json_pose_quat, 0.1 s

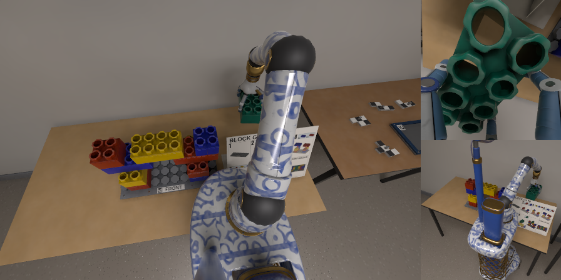R 572 -127 225, 1 -1 -100, 15 99 -1, 121, tips 0 -80 146, 52 34 147, -54 33 148. Base. Head -8 60. Camera 6 142 859, 50 -7 -87, -14 -99 0
{"arm": {"position": [0.572, -0.127, 0.225], "rotation": [0.004, 0.076, 0.997, -0.003], "gripper": 0.121, "thumb": [0.000, -0.080, 0.146], "index": [0.052, 0.034, 0.147], "middle": [-0.054, 0.033, 0.148]}, "base": [0.000, 0.000, 0.000], "head": [-0.141, 1.046]}

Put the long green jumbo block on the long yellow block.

{"arm": {"position": [0.562, -0.084, 0.264], "rotation": [-0.001, 0.069, 0.998, -0.002], "gripper": 0.106, "thumb": [0.000, -0.062, 0.150], "index": [0.039, 0.016, 0.147], "middle": [-0.045, 0.022, 0.149]}}
